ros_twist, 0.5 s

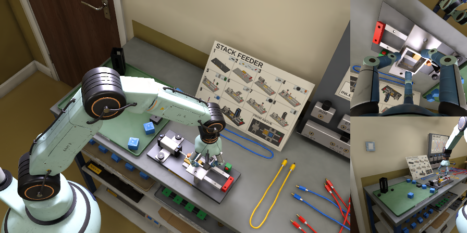R 399 -347 1005, 1 0 -100, 4 100 0, 53, tips 0 -27 145, 33 19 147, -34 19 146. Base. Camera -181 -621 2104, 49 35 -80, 57 -82 -1

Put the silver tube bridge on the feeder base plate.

twist: {linear: {x: 0.004, y: -0.009, z: -0.014}, angular: {x: 0.05, y: 0.01, z: 0.00}}
gripper: {position: 0.038}
thumb: {thumb_x: 0.000, thumb_y: 0.000, thumb_z: 0.000}
index: {index_x: 0.000, index_y: 0.000, index_z: 0.000}
middle: {middle_x: 0.000, middle_y: 0.000, middle_z: 0.000}
cmd_vel: {linear: {x: 0.000, y: 0.000}, angular: {z: 0.000}}
